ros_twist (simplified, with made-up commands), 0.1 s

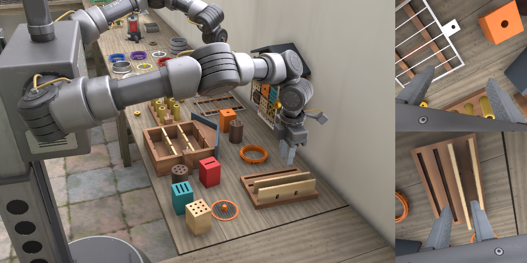R 684 -234 942, 0 0 -100, 2 -100 0, 28. L 599 262 948, 0 0 -100, -61 -79 0, 76. Base. Camera 231 -1013 1585, 19 82 -54, 97 -23 0

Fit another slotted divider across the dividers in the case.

right_twist: {linear: {x: -0.052, y: -0.004, z: -0.004}, angular: {x: 0.00, y: 0.00, z: 0.00}}
right_gripper: {position: 0.028}
left_twist: {linear: {x: 0.000, y: 0.000, z: 0.000}, angular: {x: 0.00, y: 0.00, z: 0.00}}
left_gripper: {position: 0.076}
cmd_vel: {linear: {x: 0.000, y: 0.000}, angular: {z: 0.00}}
